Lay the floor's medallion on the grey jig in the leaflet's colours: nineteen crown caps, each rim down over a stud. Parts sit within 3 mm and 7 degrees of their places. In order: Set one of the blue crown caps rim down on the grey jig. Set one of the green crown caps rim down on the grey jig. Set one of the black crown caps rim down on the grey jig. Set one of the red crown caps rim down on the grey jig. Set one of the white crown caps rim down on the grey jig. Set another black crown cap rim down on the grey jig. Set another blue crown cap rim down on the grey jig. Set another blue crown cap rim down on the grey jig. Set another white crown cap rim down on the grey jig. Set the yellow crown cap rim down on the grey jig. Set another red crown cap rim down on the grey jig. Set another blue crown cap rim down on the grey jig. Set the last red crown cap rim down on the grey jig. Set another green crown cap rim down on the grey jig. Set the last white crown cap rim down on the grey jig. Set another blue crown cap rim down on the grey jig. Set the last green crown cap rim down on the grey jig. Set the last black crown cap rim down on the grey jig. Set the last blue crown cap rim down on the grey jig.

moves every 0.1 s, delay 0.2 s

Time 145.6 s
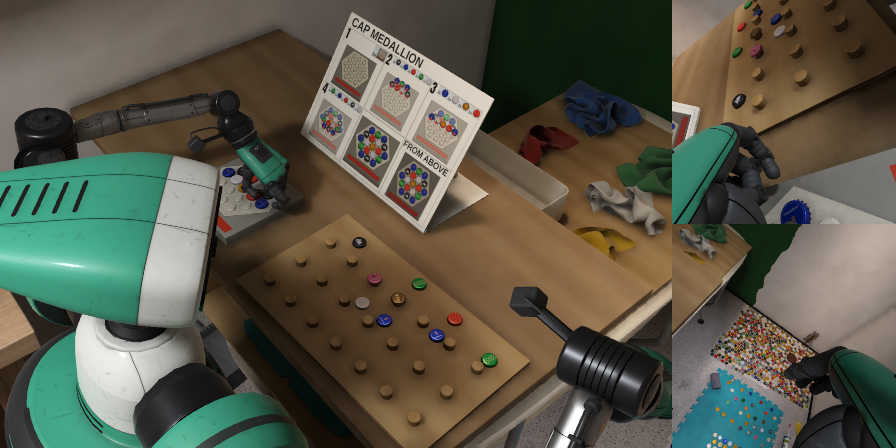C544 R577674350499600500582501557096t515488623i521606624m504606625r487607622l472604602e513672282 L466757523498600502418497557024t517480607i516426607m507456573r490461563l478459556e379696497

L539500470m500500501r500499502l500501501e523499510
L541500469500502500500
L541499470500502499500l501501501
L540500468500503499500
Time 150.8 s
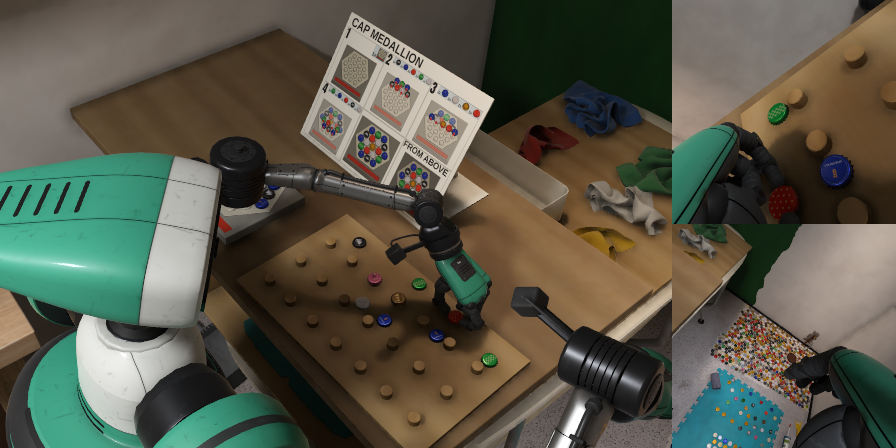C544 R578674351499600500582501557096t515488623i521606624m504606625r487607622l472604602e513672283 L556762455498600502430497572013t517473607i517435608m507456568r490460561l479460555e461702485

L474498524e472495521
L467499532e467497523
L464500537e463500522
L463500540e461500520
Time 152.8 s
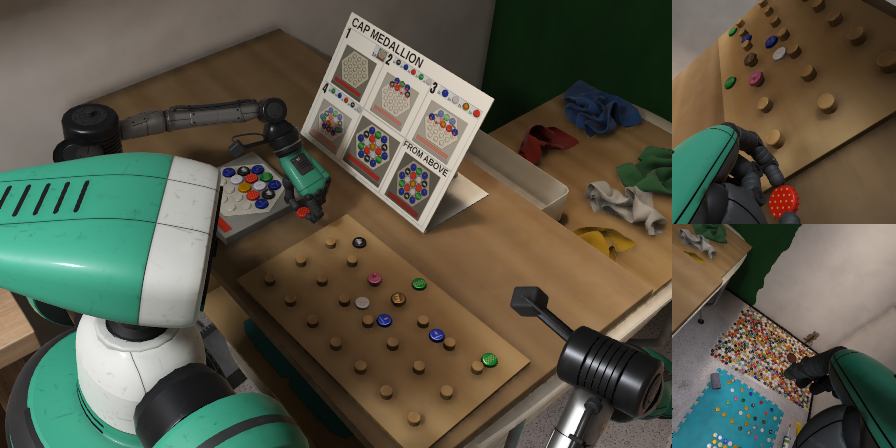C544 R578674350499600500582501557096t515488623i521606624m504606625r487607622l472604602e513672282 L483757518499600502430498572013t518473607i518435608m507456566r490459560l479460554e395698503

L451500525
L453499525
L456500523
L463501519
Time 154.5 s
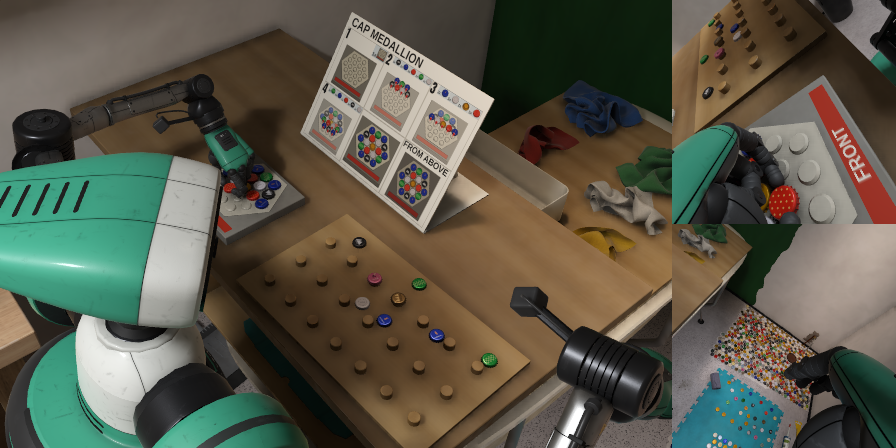C544 R578674350499600500582501557096t515488623i521606624m504606625r487607622l472604602e513672282 L446759537498600502430497572013t518474607i518435608m507456566r490459560l479460554e378697497

Lt500501500i500499500
L500499500t500502500i500498500
L499496500t500503500i500497500
L500493499t500503500i500496500
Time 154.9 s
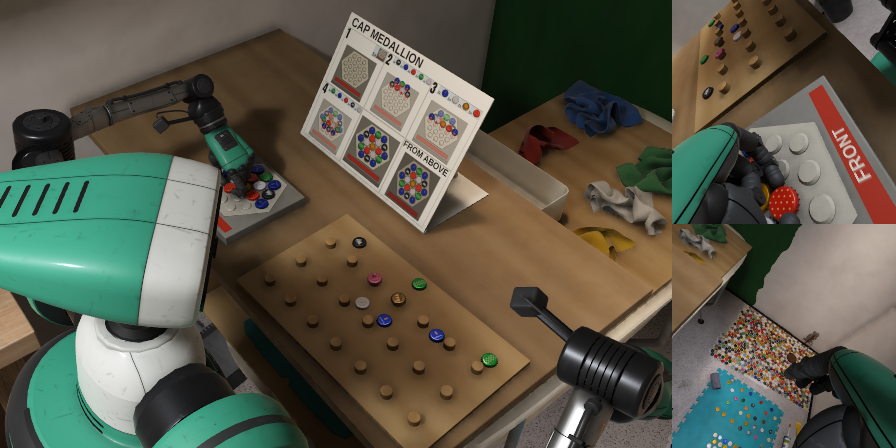C544 R578674350499600500582501557096t515488623i521606624m504606625r487607622l472604602e513672282 L446759537498600502430497572013t517474607i518435608m507456566r490459560l479460554e378697497

L505492496t499505500i499493500m500500503r500500502l500500502
L511494491500499500500t499503499m500500506r500501503l500502503
L520497483m500500506r500502503
L528499476500498500500m500500504r500501503l501501503
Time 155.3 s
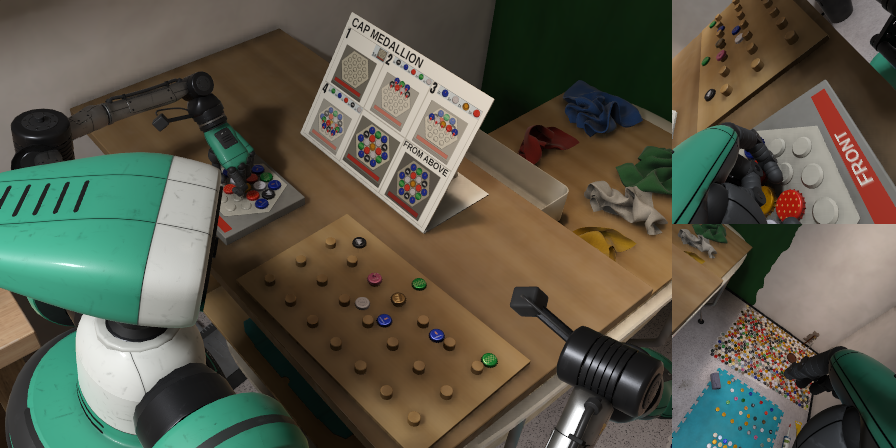C544 R578674351499600500582501557096t515488623i521606624m504606625r487607622l472604602e513672282 L446757536498600502430497572020t517478607i517430608m507456567r490459560l479460554e377696496

L536500469500497500500m500500502
L540500466500497500500
L542499464500497499500m500500501r500499501l500500501
L543499463500497499500r500499501l500500501
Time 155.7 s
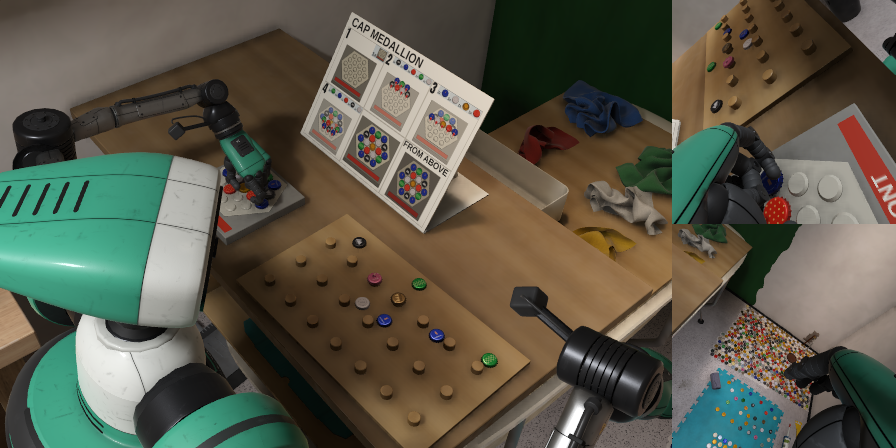C544 R578674351499600500582501557096t515488623i521606624m504606625r487607622l472604602e513672282 L457757527497600502428497570023t516480606i517427608m507456573r490461564l479461558e378697497

L542500463r500499501e517499508
L542500464500497500500e523500509
L543498465e525500509
L542500463499497500500
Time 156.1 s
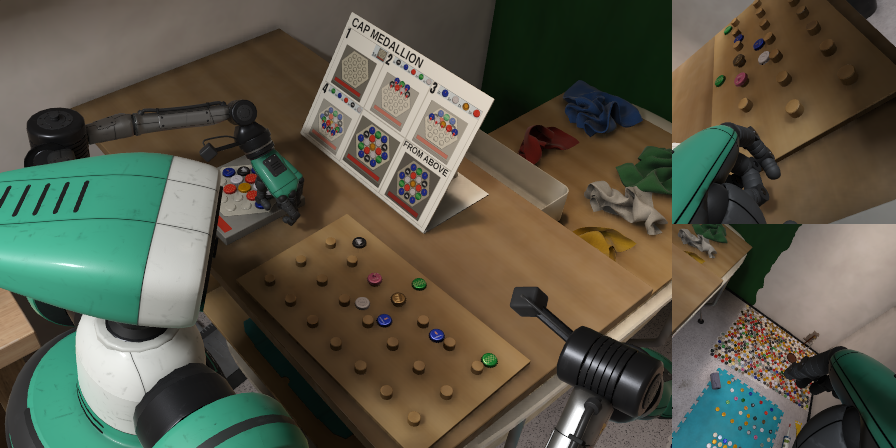C544 R578674350499600500582501557096t515488623i521606624m504606625r487607622l472604602e513672282 L474757512498600502426497567023t516480606i517426608m507456574r490460565l479461559e384698500

L542500464500497499500
L542500464500497499500
L543499464500497499500
L543499464500497499500
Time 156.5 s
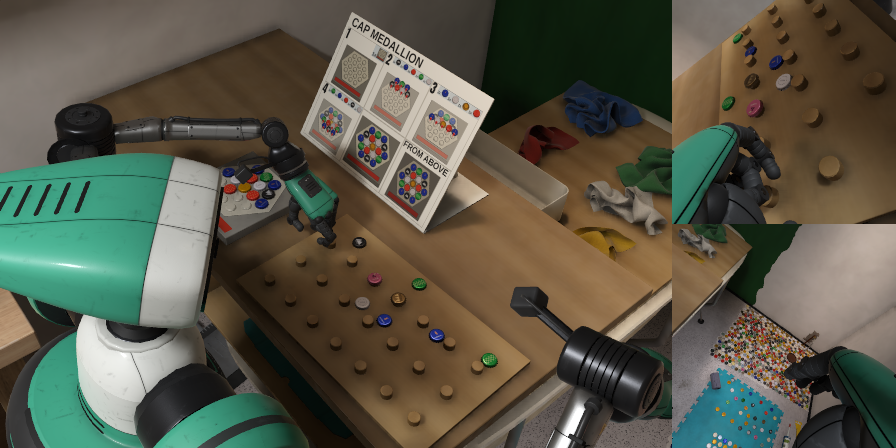C544 R578674351499600500582501557096t515488623i521606624m504606625r487607622l472604602e513672283 L492757498497600502423497564023t516480606i517426608m507456574r490460566l479461559e395698503

L543499464500497499500
L542500464500497500500e542498500
L542500464500497500500e545497497
L542499464501497499500e543497495
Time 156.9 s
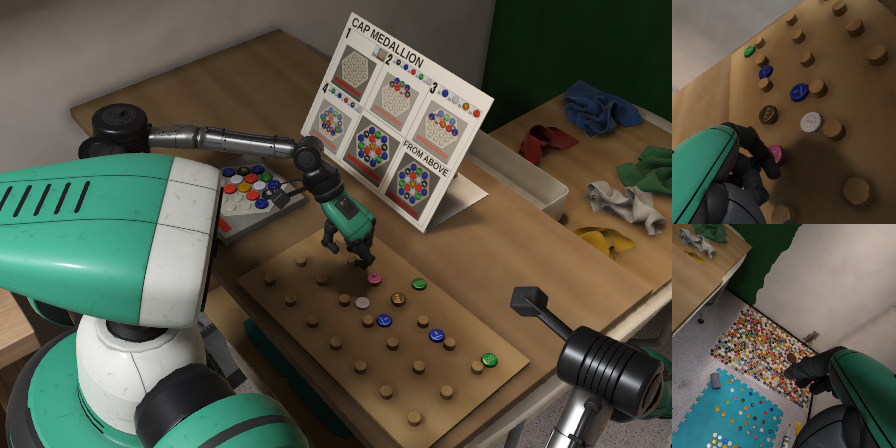C544 R578674351500600500582501557096t515488623i521606624m504606625r487607622l472604602e513672283 L509757483498600501421497561023t516480606i517426608m507456574r490460566l479461559e411700505

L542500464500497499500e544499492
L543500464500497499500e546499488
L543499464500497500500e546499484
L542499464501497499500e545499481
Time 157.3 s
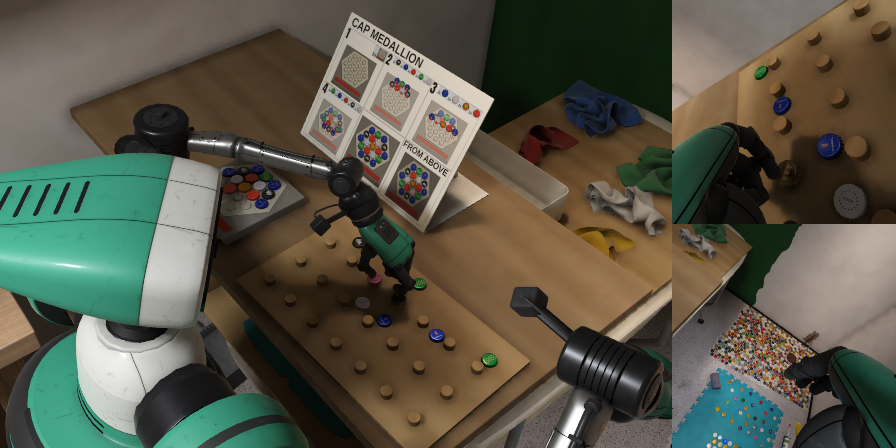C544 R578674350500600500582501557096t515488623i521606624m504606625r487607622l472604602e513672283 L524757470497600501419497558023t516480606i517426608m507456574r490460566l479461559e429699503

L542500464501497499500e544499478
L542500465500497499500e544499475
L543500465500497499500e543500471
L542500465500497499500e541501467
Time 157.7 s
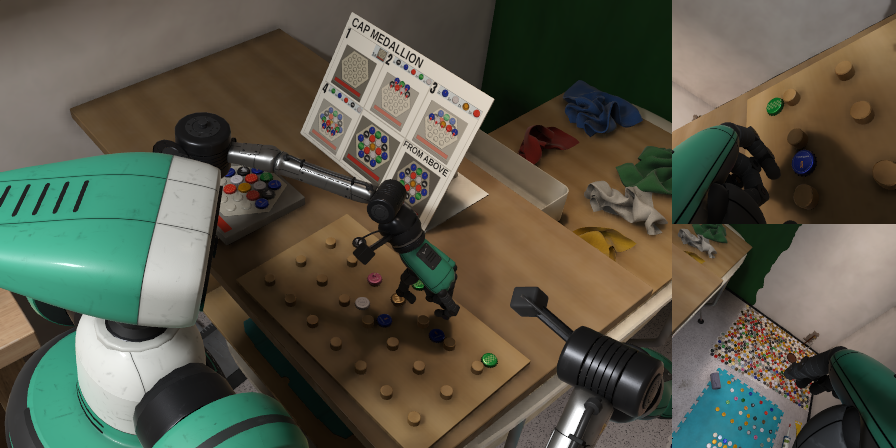C544 R578674350499600500582501557096t515488623i521606624m504606625r487607622l472604602e513672282 L544757454497600502416497554023t516480606i517426608m507456574r490460566l479461559e448698495

L538499468e537501466
L533500473500498499500
L524505480500498499500
L517510487
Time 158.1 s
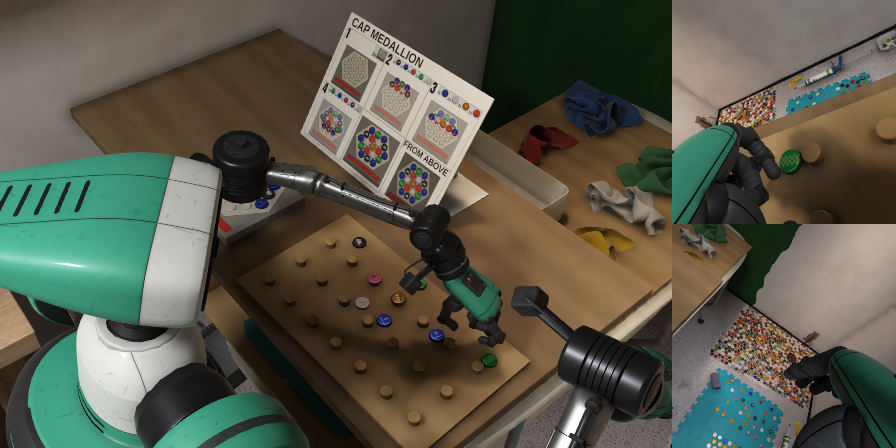C544 R578674351499600500582501557096t515488623i521606624m504606625r487607622l472604602e513672283 L561757439497600501414497551023t516480606i517426608m507456574r490460566l479461559e464698482

L508509495
L503503499
hold
hold
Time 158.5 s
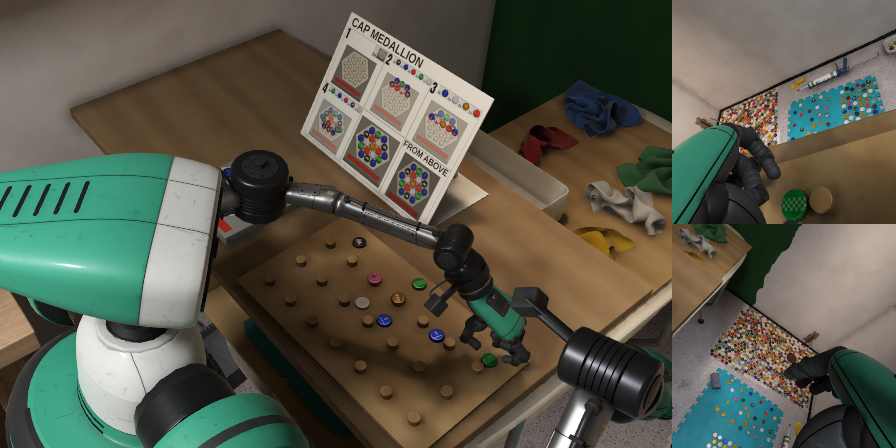C544 R578674350499600500582501557096t515488623i521606624m504606625r487607622l472604602e513672283 L568759433497600501413497550023t516480606i517426608m507456574r490460566l479461559e471701473

hold
L500507500
L500514500
L500515499
L500509500
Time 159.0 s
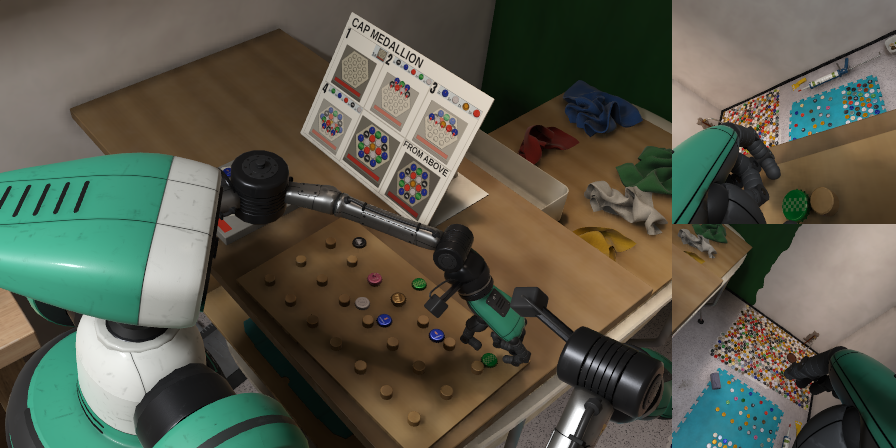C544 R578674350499600500582501557096t515488623i521606624m504606625r487607622l472604602e513672282 L569760433498600501413498550023t516480606i517426608m507456574r490460566l479461559e471701473

L500503500
hold
hold
hold
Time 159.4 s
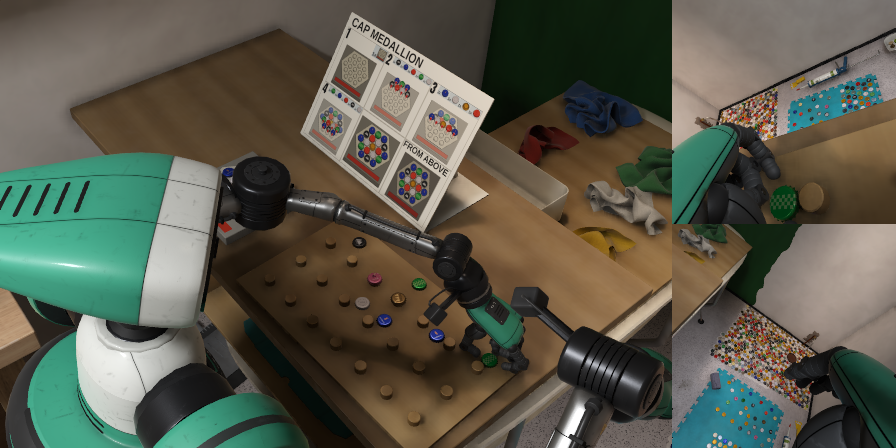C544 R578674350499600500582501557096t515488623i521606624m504606625r487607622l472604602e513672282 L569764433498600501413498550023t516480606i517427608m507456574r490460566l479461559e471703473

Lt501495500i501505500
hold
Li500505500
Lt500498500i500505500
Li500505500
Lt500498500i501505500
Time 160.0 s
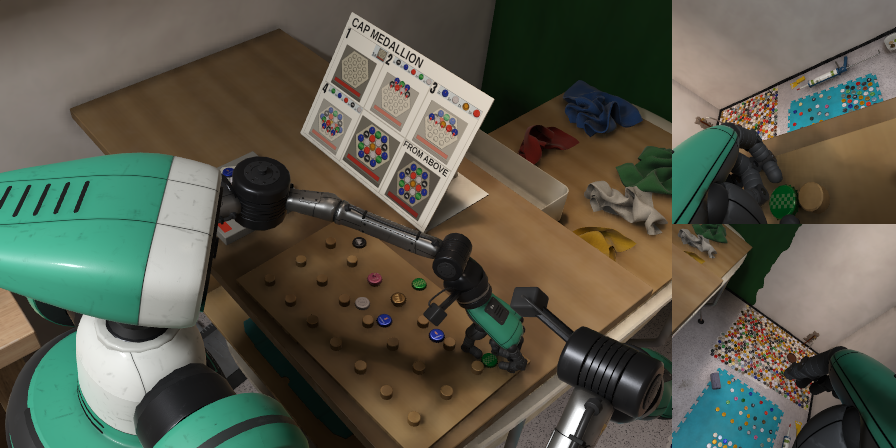C544 R578674350499600500582501557096t515488623i521606624m504606625r487607622l472604602e513672282 L569765433498600501413498550016t517475606i517431607m507456574r490460566l479461559e471703473

L500500500t500497500i500505500
Lt500499499i500501499
Lt500498498i500502498m500500497r500500497l500499498
Ll501500497
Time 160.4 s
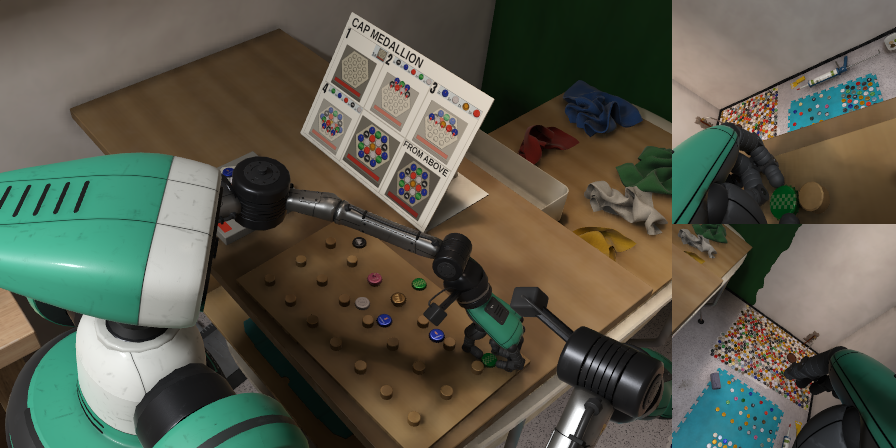C544 R578674350499600500582501557096t515488623i521606624m504606625r487607622l472604602e513672283 L569764433498600501413498550013t517474607i518436608m507456574r490460566l479461559e471703473

L500499500t500497499i500504499m500500497r500500497l501500497
L500496500i501505499m500500497r500500497l500500498
L500491500
L500485500m500500497r500499498l500499498
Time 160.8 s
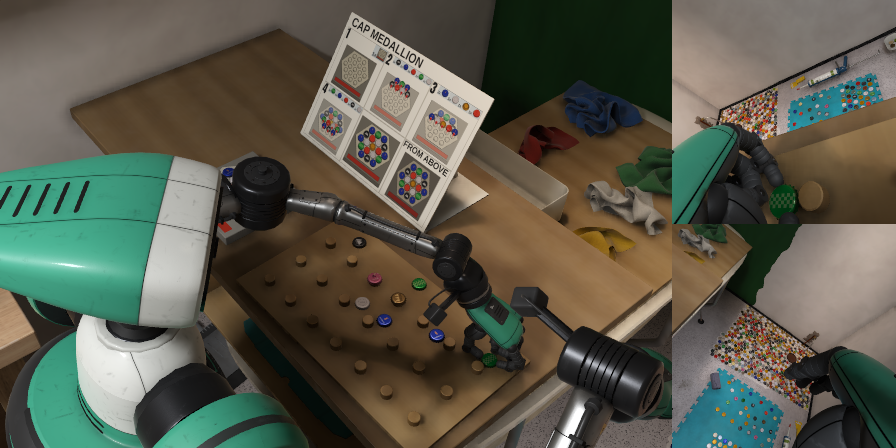C544 R578674351499600500582501557096t515488623i521606624m504606625r487607622l472604602e513672283 L569765433498600501413498550013t517474606i517435607m507456571r490460563l479461556e471703473

L498485504
L495490511
L488496521m500500499r499499499l500499499e488494517
L481498533
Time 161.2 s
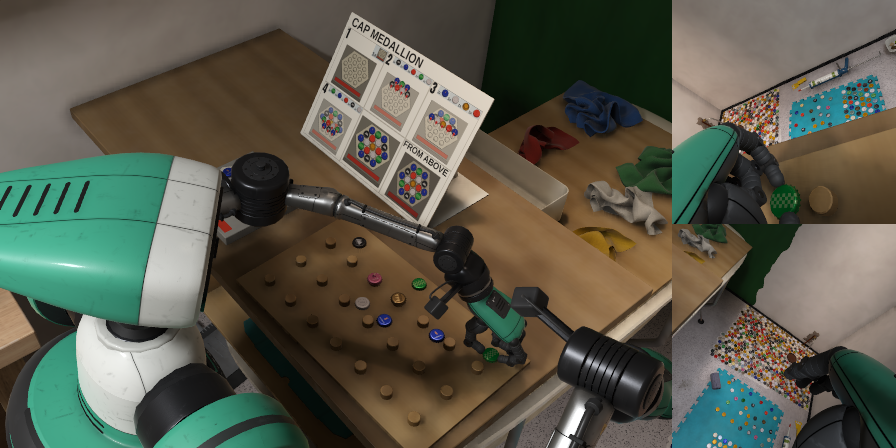C544 R578674350499600500582501557096t515488623i521606624m504606625r487607622l472604602e513672283 L569761433498600501413498550013t517473607i518435608m507456568r491459560l479460554e471701474

L473499541
L467499544
L463500544500500501500e461498532
L461500545e459497529
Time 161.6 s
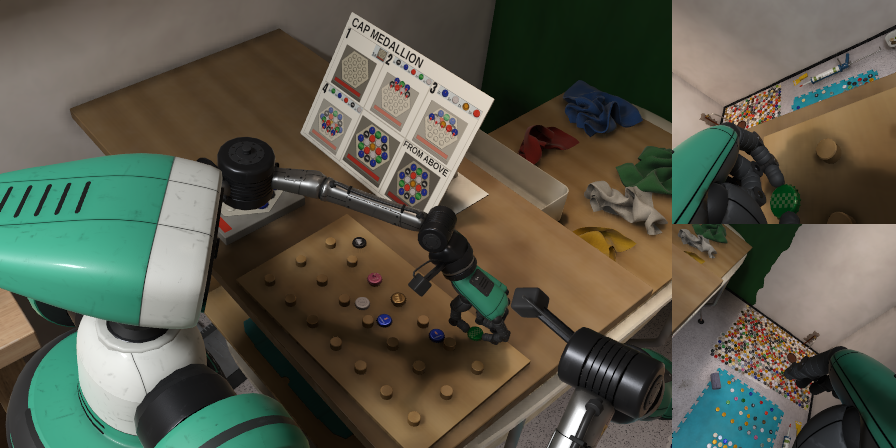C544 R578674350499600500582501557096t515488623i521606624m504606625r487607622l472604602e513672283 L562759445498600501413498550013t518473607i518435608m507456567r490458559l478459553e463700483

L461500545e458499526
L461500545e458501522
L461500544e458501519
L462499544e458501515
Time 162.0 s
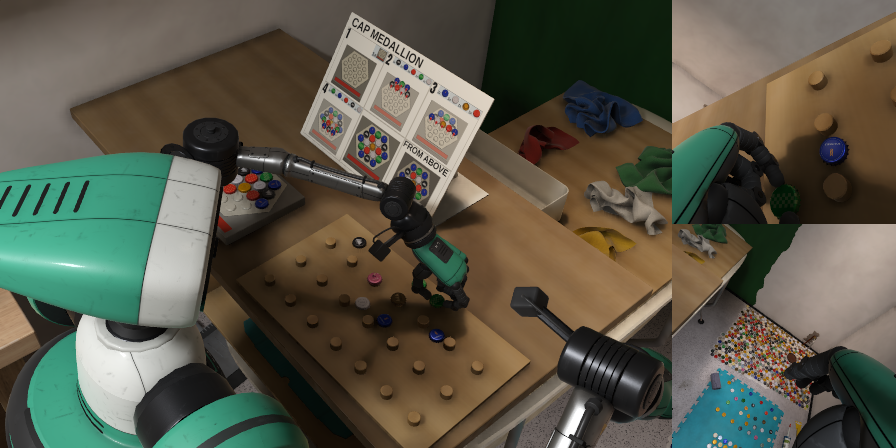C544 R578674350499600500582501557096t515488623i521606624m504606625r487607622l472604602e513672282 L546759463498600501413498550013t518473607i518435608m507456567r490458559l478459553e447700495

L461501544e460502512
L462500545e460501509
L461501544e462501507
L462499544500500500500e463500505
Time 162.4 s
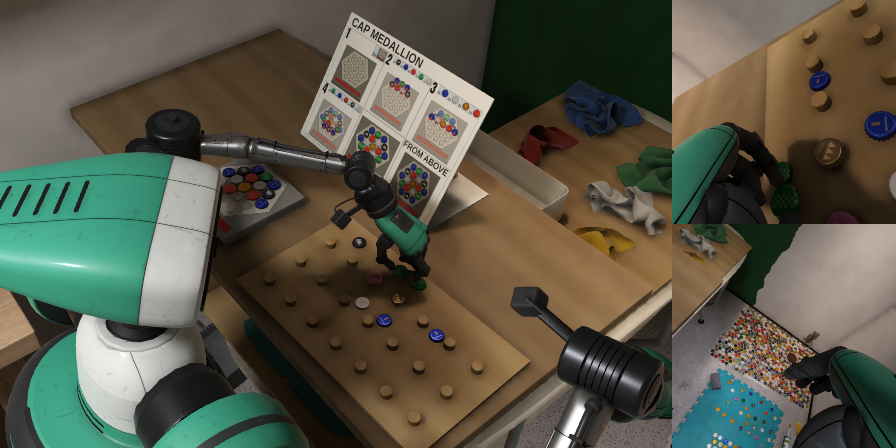C544 R578674351499600500582501557096t515488623i521606624m504606625r487607622l472604602e513672282 L531759481498600501413498550013t518473607i518435608m507456567r490458559l478459553e429700502

L460500542e463499503
L457500540
L454500536
L451499532
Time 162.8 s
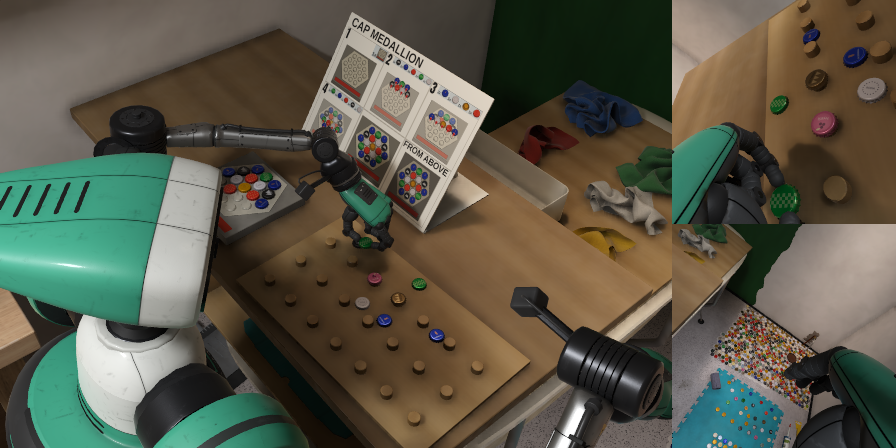C544 R578674351499600500582501557096t515488623i521606624m504606625r487607622l472604602e513672283 L515759499498600501413498549013t518473607i518435608m507456567r490458559l478459553e414700505

L450497529
L449495528
L449494528
L449497529
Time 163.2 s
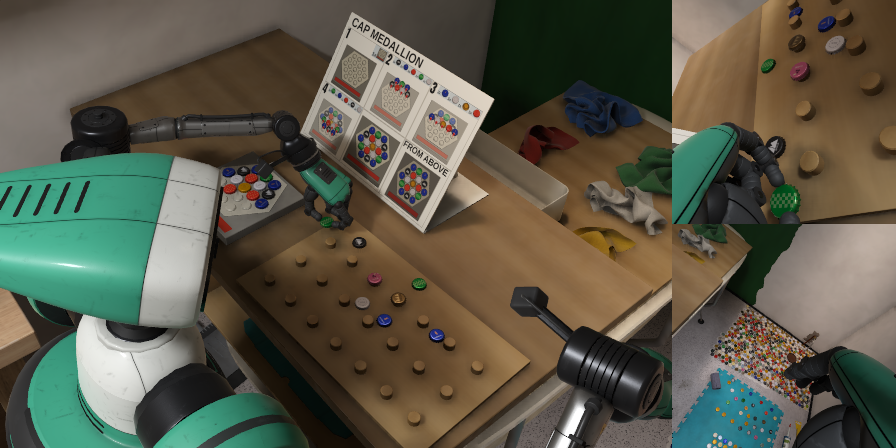C544 R578674351499600500582501557096t515488623i521606624m504606625r487607622l472604602e513672283 L495758513498600502413498549013t518473607i518435608m507456567r490458559l478459553e398700503

L450499529
L449501529
L449500529
L449500529
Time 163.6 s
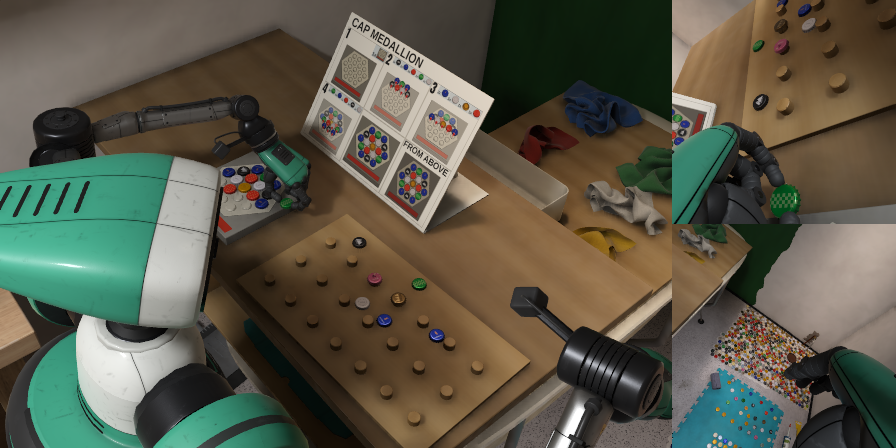C544 R578674350499600500582501557096t515488623i521606624m504606625r487607622l472604602e513672283 L474757524498600502413498549013t518473607i518435608m507456567r490458559l478459553e384698499

L451500527
L454500526
L462501522
L472502516
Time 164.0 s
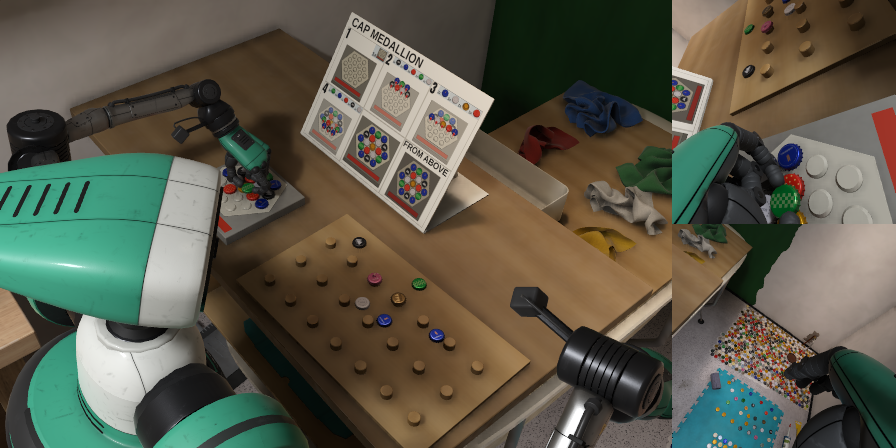C544 R578674351499600500582501557096t515488623i521606624m504606625r487607622l472604602e513672283 L454757536498600501413498550013t518473607i518435608m507456567r490458559l478459553e375696495

L484501509
L493500504
hold
L500500500
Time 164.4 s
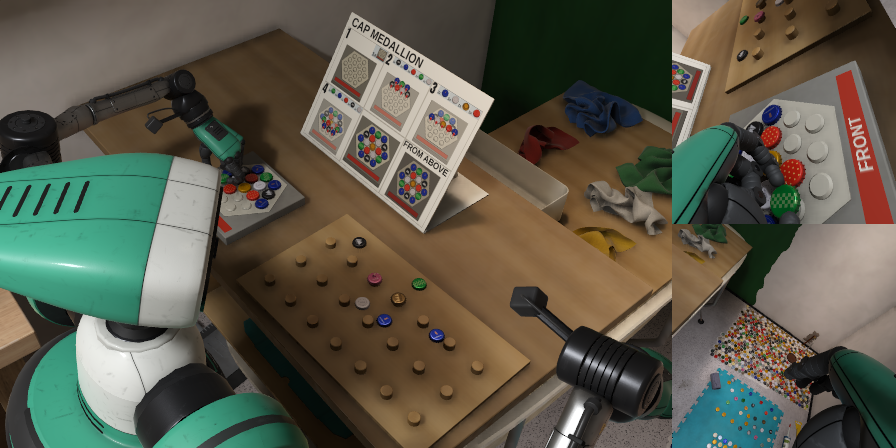C544 R578674351499600500582501557096t515488623i521606624m504606625r487607622l472604602e513672283 L441757543498600501413497550013t518473607i518435608m507456567r490458559l478459553e373695494

hold
hold
L500503500
L500505500
L500504500
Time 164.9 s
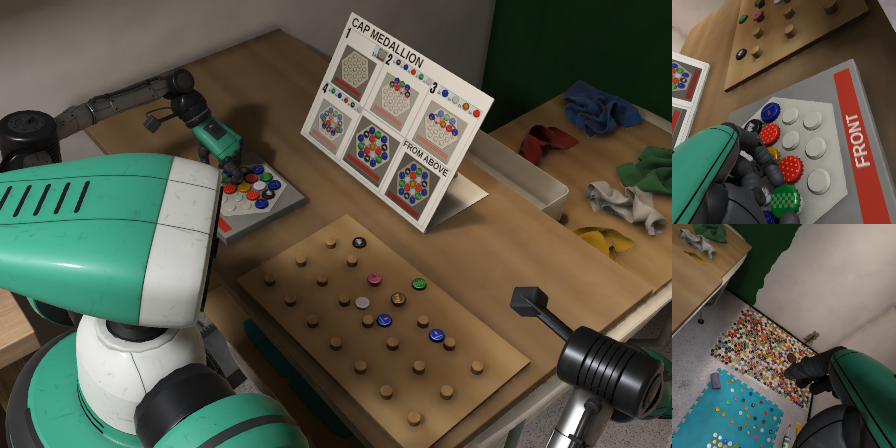C544 R578674351499600500582501557096t515488623i521606624m504606625r487607622l472604602e513672283 L441757543497600501413497550013t518473607i518435608m507456567r490458559l478459553e373695494

hold
hold
Lt500499499i500502499
L500500500t499500500i500501500
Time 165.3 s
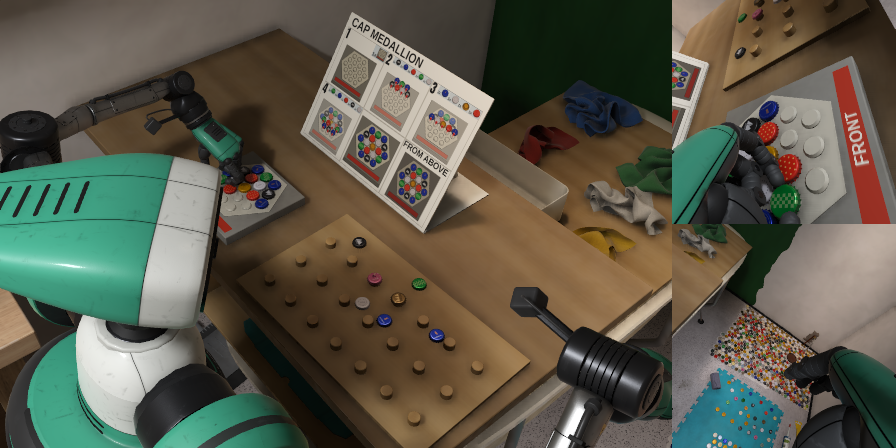C544 R578674350499600500582501557096t515488623i521606624m504606625r487607622l472604602e513672283 L441758543498600501413497549013t518473607i518435608m507456567r490458559l478459553e373696494

Lt500501500i500499500
L500499500t500502500i500498500
L500496500t500503500i500497500
L500493500t500503500i500496500
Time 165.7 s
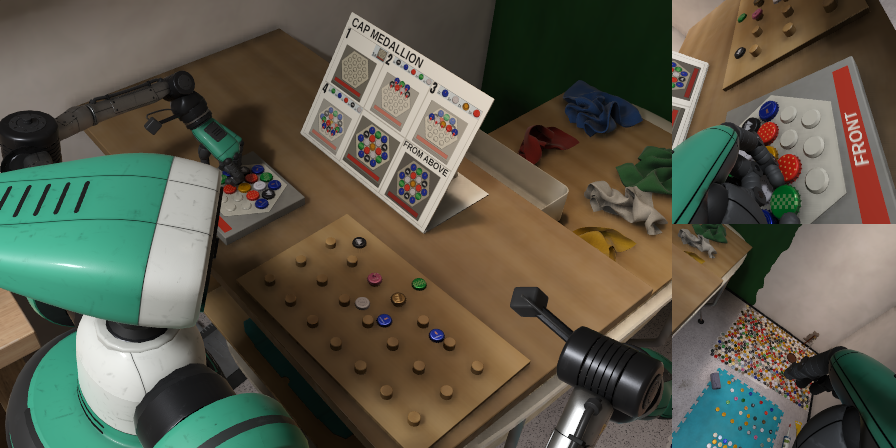C544 R578674350499600500582501557096t515488623i521606624m504606625r487607622l472604602e513672283 L441759543497600501413497550013t517474607i518435608m507456567r490458559l478459553e373696494

L504494496t499505500i499493500m500500503r500501503l500500502
L509497490m500500505r500501505
L517499482500501500500t499502499m500500506l501502503
L523499474r500501503l501502503
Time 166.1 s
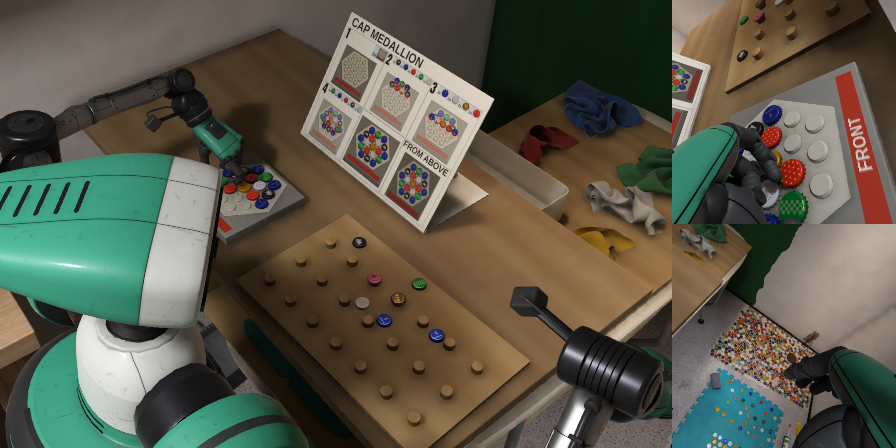C544 R578674351499600500582501557096t515488623i521606624m504606625r487607622l472604602e513672283 L442757542497600501413497550022t517479607i517428608m507456568r490459561l478459554e373695494

L530500467500501500500m500500502r500500502l501501503
L533500463500501500500m500500501r500500502l500500502
L536499461500502499500l500500502
L536499461
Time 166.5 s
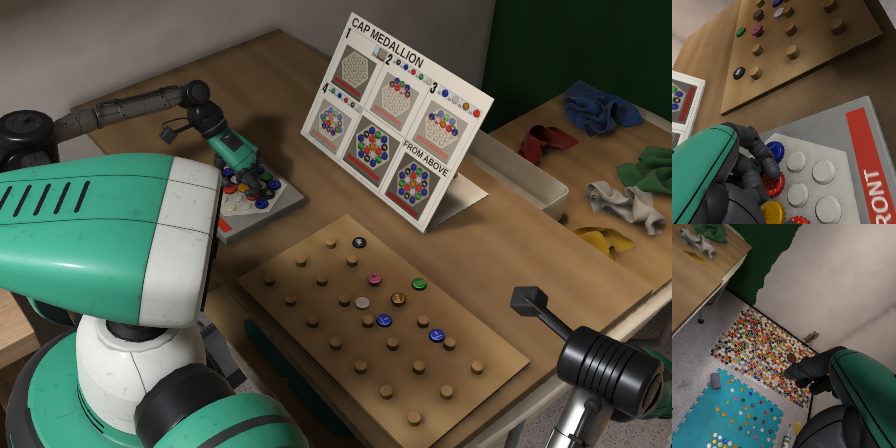C544 R578674351499600500582501557096t515488623i521606624m504606625r487607622l472604602e513672283 L452757531497600502414497551024t516480606i517426608m507456573r490460565l479461558e372695493

L536500461500502500500
L535500461
L535499462
L536499462500501499500e518503510
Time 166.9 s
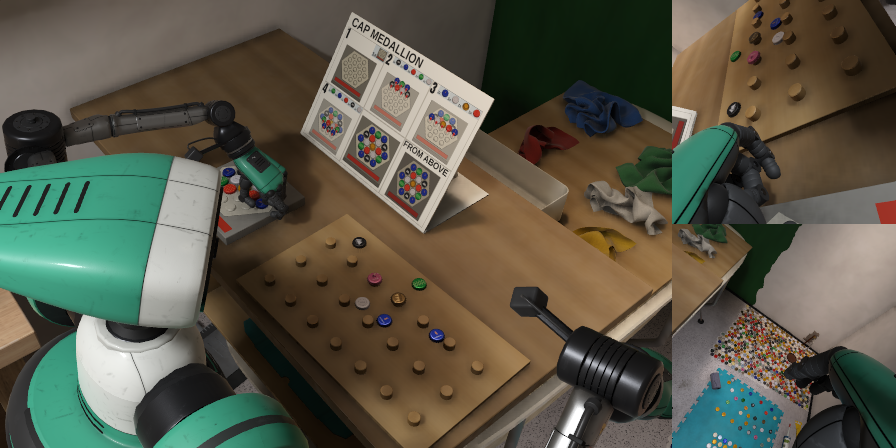C544 R578674350499600500582501557096t515488623i521606624m504606625r487607622l472604602e513672283 L467757515497600502415496553024t516480606i517426608m507456574r490460566l478461560e375696495

L536500461500502499500e521503510
L536499461e526501511
L535500461499502500500
L536499462
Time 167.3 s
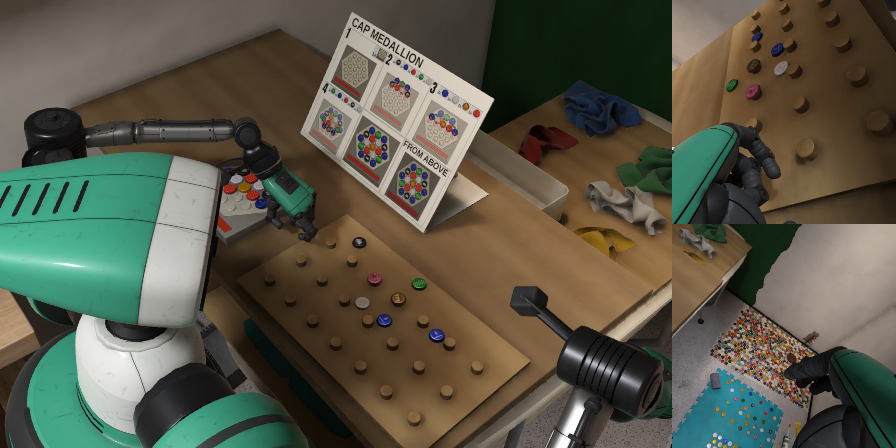C544 R578674350500600500582501557096t515488623i521606624m504606625r487607622l472604602e513672282 L480756502498600502416497554024t516480606i517426608m507456574r490460566l478461560e382697499

L535500461500501500500
L535500461500501499500
L535499461500502499500
L535499462
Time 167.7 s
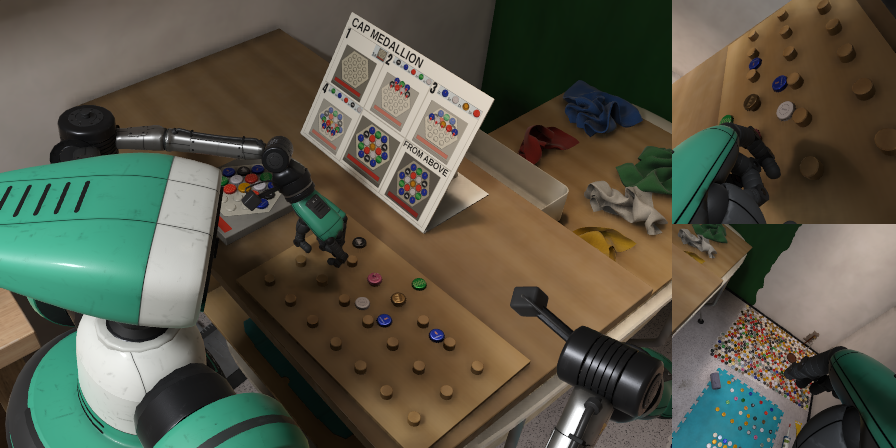C544 R578674351499600500582501557096t515488623i521606624m504606625r487607622l472604602e513672283 L496757484497600502417497556024t516480606i517426608m507456574r490460566l478461560e395699503

L533499465500501500500
L528500470500501500500e533500501
L520505478
L513510485
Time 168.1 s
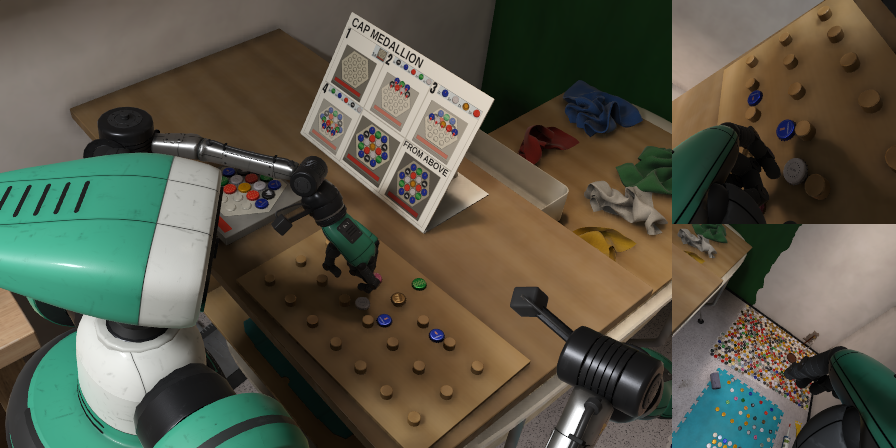C544 R578674350499600500582501557096t515488623i521606624m504606625r487607622l472604602e513672283 L510757469497600501418497558024t516480606i517426608m507456574r490460566l478461560e411701505

L506508492
L502503498
hold
hold
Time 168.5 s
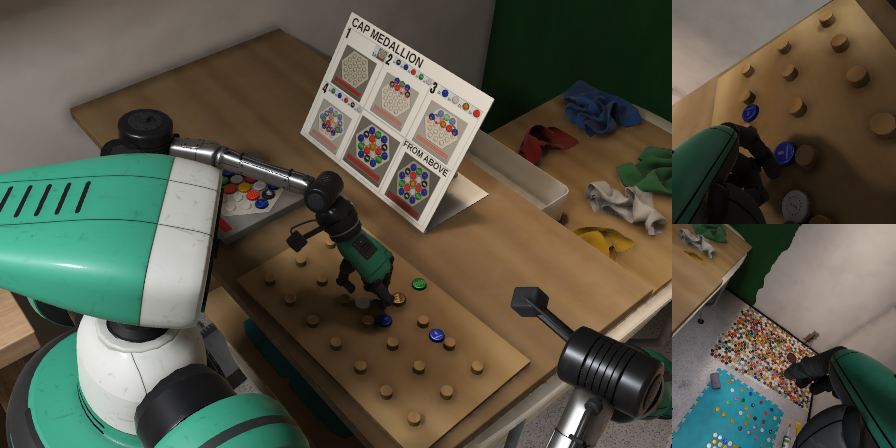C544 R578674350499600500582501557096t515488623i521606624m504606625r487607622l472604602e513672283 L515759464497600501419497558024t516480606i517426608m507456574r490460566l478461560e419702504

L499501501
L498503502
L498508502
L499512501
L500512500
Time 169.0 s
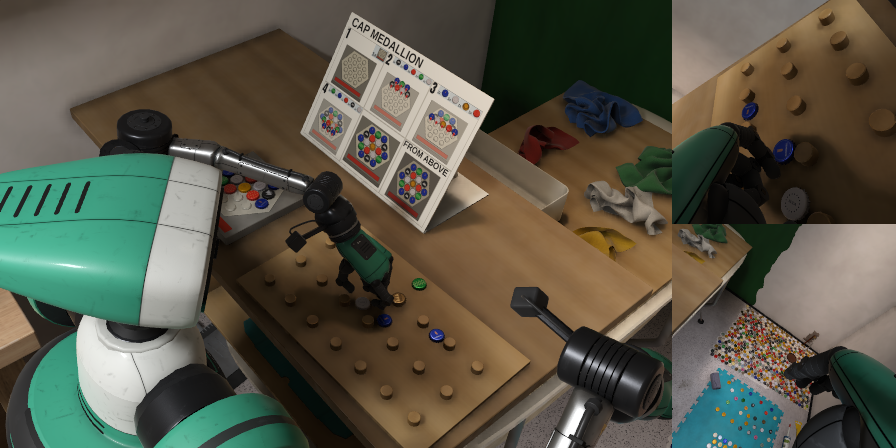C544 R578674350499600500582501557096t515488623i521606624m504606625r487607622l472604602e513672283 L514760464498600502419497558024t516480606i517426608m507456574r490460566l478461560e418702504

L500508500
hold
hold
hold
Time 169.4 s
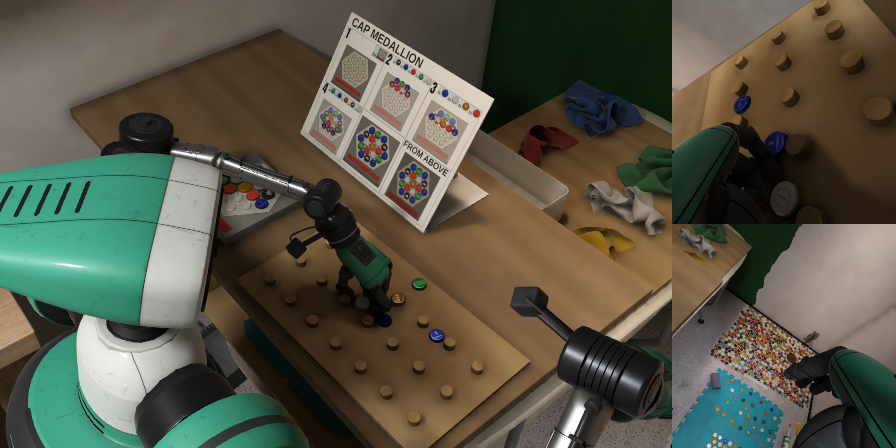C544 R578674351499600500582501557096t515488623i521606624m504606625r487607622l472604602e513672283 L514764464498600501419497558023t516480606i517427607m507456574r490460566l478461560e418704504

L499501499t501500501
hold
Lt502500501
hold
Lt502500500i499500501
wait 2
Lt501495500i500505501
hold
L498501499i501505500
Lt501497500i501505500
Li500505500
